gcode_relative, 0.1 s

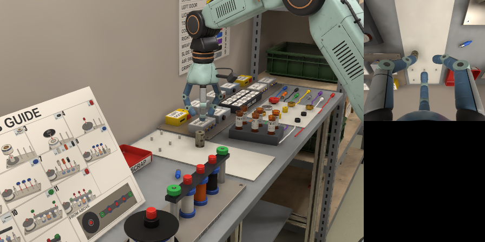R 505 -164 128, -1 2 -100, 48 87 1, 41, tips 0 -28 146, 25 14 146, -25 14 146. Base. Camera -57 858 543, 49 -80 -35, -85 -52 0

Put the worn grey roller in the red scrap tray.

G91 G1 X7.5 Y-10.7 Z-13.0
